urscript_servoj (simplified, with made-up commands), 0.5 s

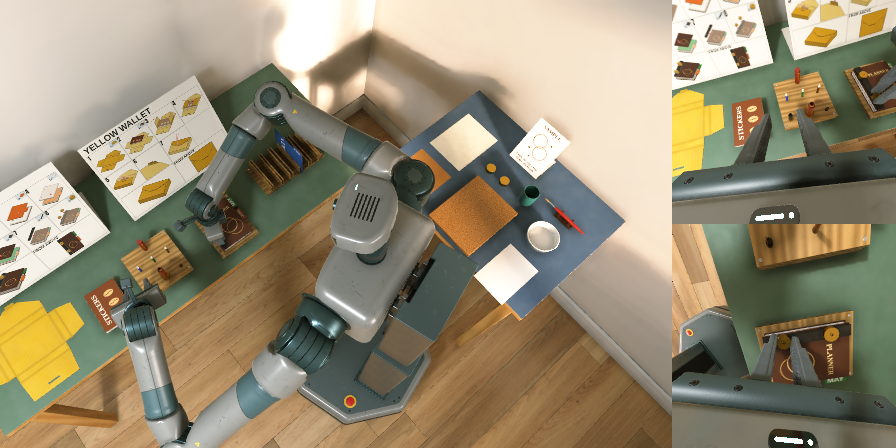R joints 92 6 -111 96 -90 69 35, 538 63 50, 0 -1 -100, 81 -58 0, 23. L joints 23 54 -9 130 -120 85 16, 579 337 186, 58 -27 -77, -42 -91 0, 44. Torso joints 696. Base. Camera -71 398 1628, 19 -34 -92, -84 -54 3
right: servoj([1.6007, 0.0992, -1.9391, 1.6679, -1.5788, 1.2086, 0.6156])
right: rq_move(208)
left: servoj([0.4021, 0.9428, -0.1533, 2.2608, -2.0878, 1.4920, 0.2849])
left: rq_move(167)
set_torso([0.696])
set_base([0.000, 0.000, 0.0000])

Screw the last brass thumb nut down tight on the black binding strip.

right: servoj([1.6059, 0.1059, -1.9369, 1.6807, -1.5833, 1.2026, 1.8440])
right: rq_move(254)
left: servoj([0.4105, 0.9441, -0.1538, 2.2623, -2.0825, 1.4982, 0.2882])
set_torso([0.693])
set_base([0.000, 0.000, 0.0001])
